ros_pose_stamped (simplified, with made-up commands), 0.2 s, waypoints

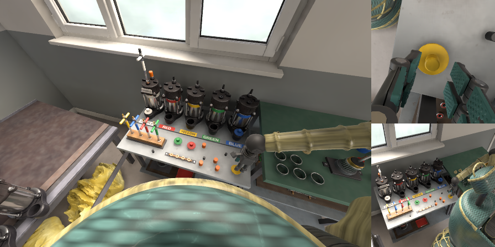R 443 -300 85, 0 0 -100, 96 -26 0, 44. Base. Camera 127 1 824, 64 2 -77, 3 -100 0
pose: {position: {x: 0.4434, y: -0.3005, z: 0.0850}, orientation: {x: 0.795, y: 0.607, z: -0.001, w: 0.001}}
gripper: {position: 0.0440}
base: {forward: 0.0000, left: 0.0000, turn_left: 0.000}

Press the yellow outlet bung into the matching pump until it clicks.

pose: {position: {x: 0.4427, y: -0.2999, z: 0.0816}, orientation: {x: 0.795, y: 0.607, z: -0.002, w: -0.001}}
base: {forward: -0.0001, left: 0.0000, turn_left: 0.000}
